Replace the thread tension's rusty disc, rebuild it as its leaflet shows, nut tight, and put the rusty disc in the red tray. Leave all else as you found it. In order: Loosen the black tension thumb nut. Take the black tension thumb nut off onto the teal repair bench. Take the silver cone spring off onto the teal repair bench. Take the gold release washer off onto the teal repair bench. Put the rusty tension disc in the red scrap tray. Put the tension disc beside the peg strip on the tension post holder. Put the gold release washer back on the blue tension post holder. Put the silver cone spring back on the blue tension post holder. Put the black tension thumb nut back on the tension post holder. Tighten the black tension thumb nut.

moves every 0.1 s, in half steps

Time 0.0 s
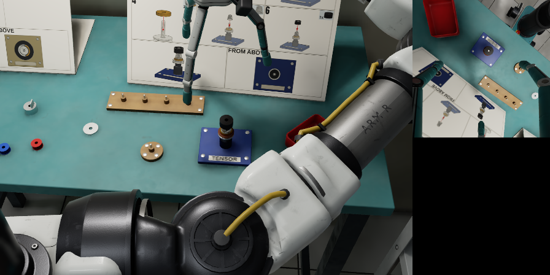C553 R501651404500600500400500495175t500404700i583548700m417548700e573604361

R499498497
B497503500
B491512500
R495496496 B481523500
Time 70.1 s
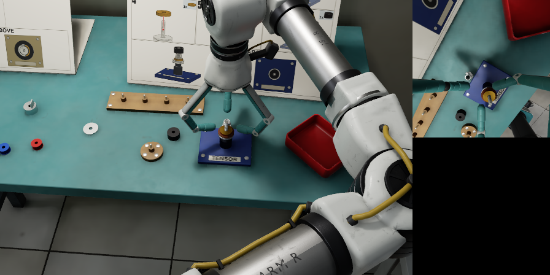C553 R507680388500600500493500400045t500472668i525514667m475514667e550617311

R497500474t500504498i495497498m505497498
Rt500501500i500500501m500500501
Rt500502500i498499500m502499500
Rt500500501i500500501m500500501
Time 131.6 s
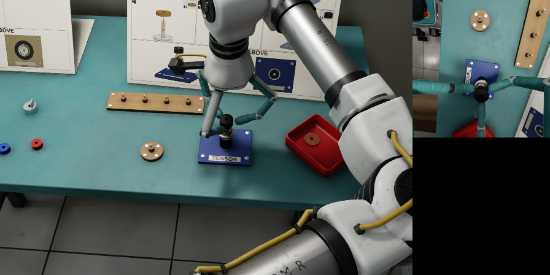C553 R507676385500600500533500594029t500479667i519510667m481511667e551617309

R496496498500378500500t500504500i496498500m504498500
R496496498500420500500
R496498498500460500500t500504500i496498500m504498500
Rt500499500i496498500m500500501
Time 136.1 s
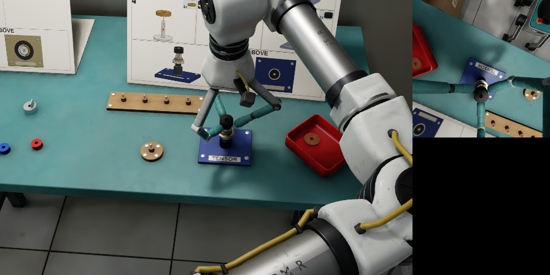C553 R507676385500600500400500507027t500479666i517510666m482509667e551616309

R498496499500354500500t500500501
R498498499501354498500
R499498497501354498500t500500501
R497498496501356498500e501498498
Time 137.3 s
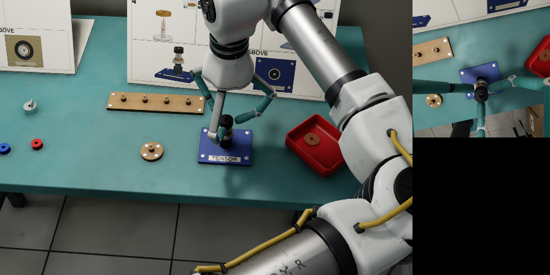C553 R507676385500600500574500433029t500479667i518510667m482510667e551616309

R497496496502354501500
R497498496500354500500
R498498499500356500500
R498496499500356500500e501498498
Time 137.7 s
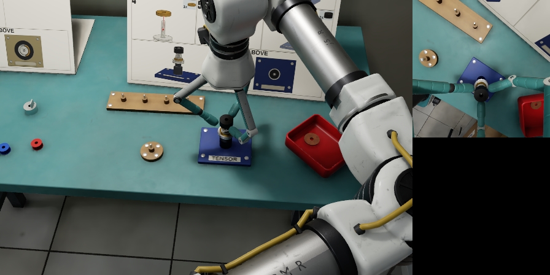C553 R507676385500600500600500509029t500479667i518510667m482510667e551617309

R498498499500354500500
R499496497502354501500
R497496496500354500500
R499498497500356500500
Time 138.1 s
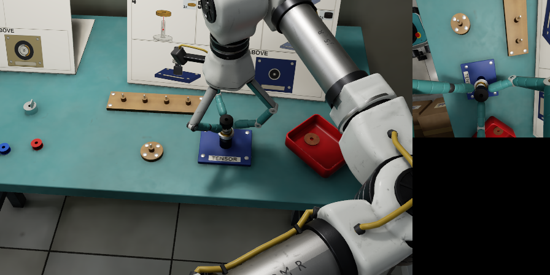C553 R507676385500600500561500579029t500479667i518510667m482510667e551616309

R496498498500356500500
R498498499500362500500t500503500i498499501m503499500e501498498
R499496497500398500500t500505500i496498501m504498500
R499496497500440500500t500505500i496498500m504498500
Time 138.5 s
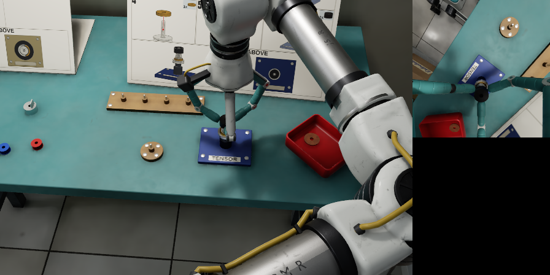C553 R507676385500600500488500599024t500482668i517509668m484509667e551616309

Rt500501500i495498500m504497500
Rt500501499i498498499m502499499
Rt500505496i494496496m506497496
Rt500509495i490494494m510495494
Rt500510495i489493493m511494494
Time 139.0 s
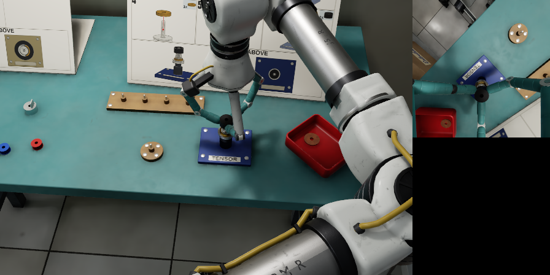C553 R507676385500600500478500598019t500484666i515509667m486508667e551616309

hold
R496496498501524498500t500505498i492495496m507496497
R496496498501568498500
R496496498500610500500
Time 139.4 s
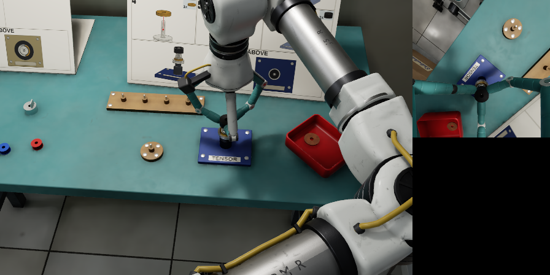C553 R507676385500600500498500600020t500484667i515509667m486508667e551616309

R498496499500636500500t500506497m507496496
R499496497500644500500t500507496i491494495m508495495
R499496497500646500500t500508496m509495495e502498496
R498496499502646501500t500509495i489493493m510494494
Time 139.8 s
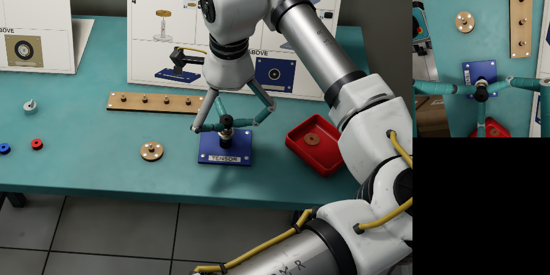C553 R507676385500600500571500570019t500484667i515508667m486508667e551617309

R498496499502646501500
R498496499500646500500
R498496499500648500500
R499496497500648500500e501496498
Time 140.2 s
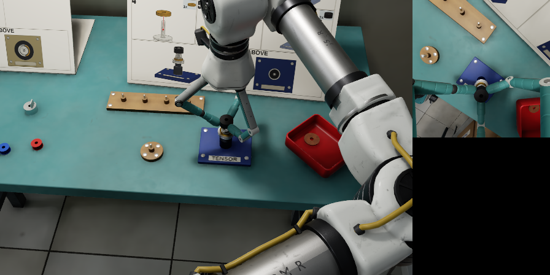C553 R507676385500600500600500495019t500484667i514508667m486508667e551617309

R499496497500648500500
R499496497500646500500
R499496497500646500500
R499496497500646500500
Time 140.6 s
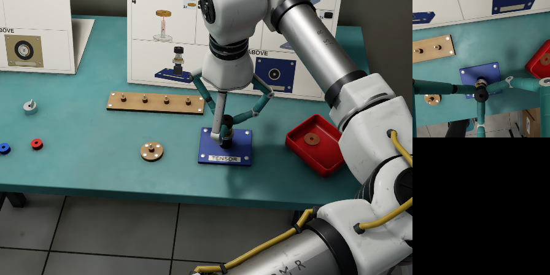C553 R507676385500600500563500423019t500484667i514508667m486508667e551616309

R499496497500646500500
R499496497500646500500e501498498
R499496497500646500500
R499496497500646500500
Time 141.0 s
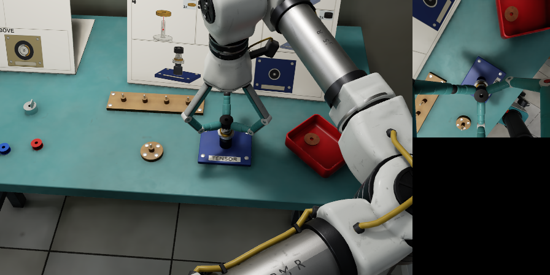C553 R507676385500600500486500401019t500484667i514508667m486508667e551616309

R499498497500648500500
R499496497500648500500
R499496497500646500500e501498498
R499496497500646500500
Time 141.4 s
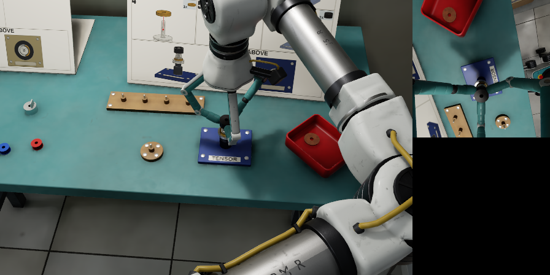C553 R507676385500600500417500444019t500485666i514509667m486508667e551616309

R499496497500646500500
R499498497500646500500
R499498497500646500500
R499496497500646500500e502496496
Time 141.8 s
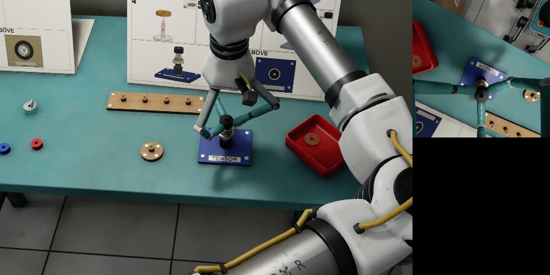C553 R507676385500600500403500524019t500485666i514509667m486508667e551616309

R499496497500648500500
R499496497500622500500t500504498i495496497m506497497
Rt500499500i499500500m500499500
R497498496500504500500i500501500m499500500
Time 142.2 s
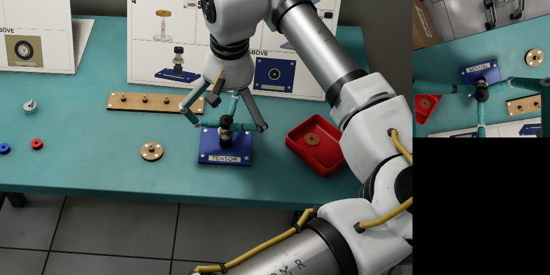C553 R507676385500600500435500576021t500483667i515509668m486508667e551616309

R497498496500438500500t500498500i501501500m498500500
R497498496500390500500t500498500i501501500m498501500
R498496499500366500500t500497500i502501500m498502500
R498496499500356500500i502501500e501498498
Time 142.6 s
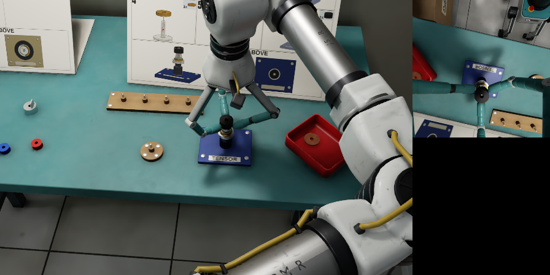C553 R507676385500600500404500528027t500480667i517511668m483510667e551616309

R496496498500354500500m499501500
R496496498500354500500i501500500
R497496496500356500500t500499501m499500500
R499498497502356501500
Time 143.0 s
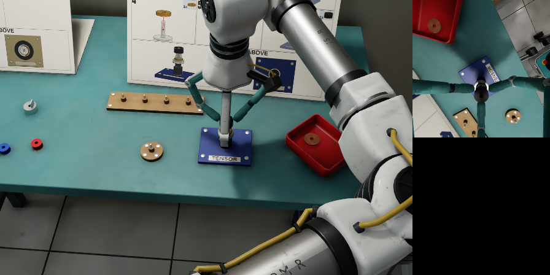C553 R507676385500600499415500448029t500479667i518511668m482510667e551616309

R499498497502354501500
R499496497502354501500e502498496
R496496498501354498500
R496496498501356498500
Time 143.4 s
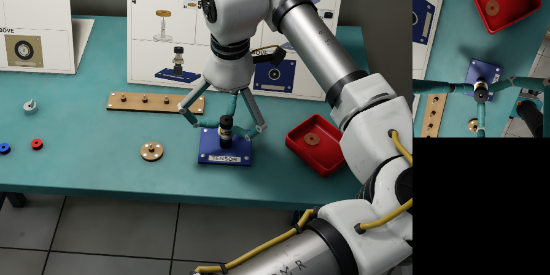C553 R507676385500600500481500402029t500479668i518511668m482510667e551616309

R496496498501356498500
R497498496500356500500
R499496497500354500500
R496496498500354500500e501498498
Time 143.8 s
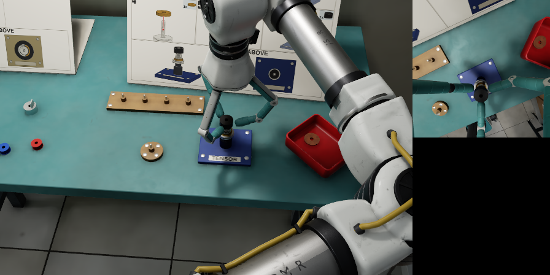C553 R507676385500600500559500419029t500479668i518511668m482510667e551616309

R498496499500354500500
R496498498500354500500
R498496499500354500500
R499498497500356500500
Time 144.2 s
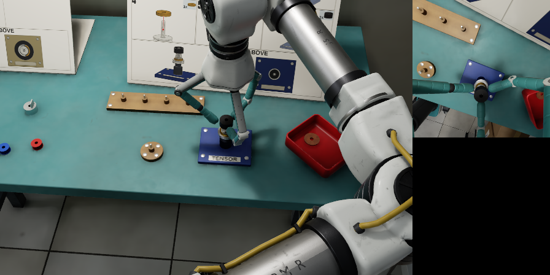C553 R507676385500600500599500489029t500479668i518511668m482510667e551616309

R499496497500356500500
R497498496500356500500e502498496
R497496496500354500500
R496496498500354500500
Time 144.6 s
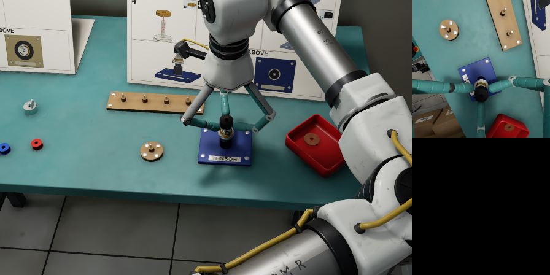C553 R507676385500600500576500565029t500479668i518511668m482510667e551616309

R496496498500354500500
R498498499500356500500
R498498499500356500500
R499498497500378500500t500505500i496497500m504498500
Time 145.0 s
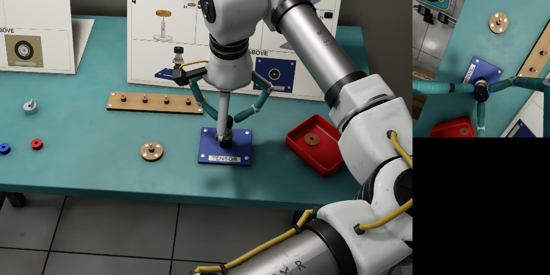C553 R507676385500600500504500600029t500479668i518511668m482510667e551617309

R499496497500420500500e501496498
R499496497500460500500t500505500i496497500m504498500
Rt500500499i500500499m504498500
Rt500504497i496497497m504498498
